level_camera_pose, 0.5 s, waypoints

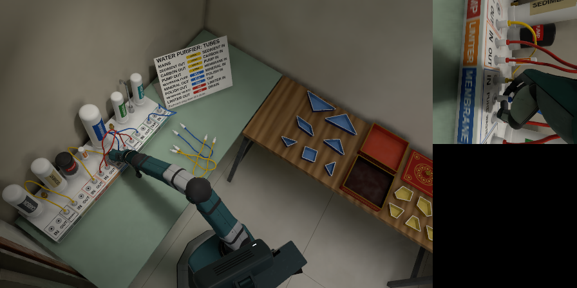R -306 1512 698, -7 76 65, -100 -6 -4, 2, tips 15 35 106, 18 58 109, 6 45 63. Base. Camera 1580, 10 89 45, 99 -11 0
R423878425493576565400494496002t500500500i500500500m500500500 B500500500

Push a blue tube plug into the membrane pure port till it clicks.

R424880425501582557400501500000t505515492i504483488
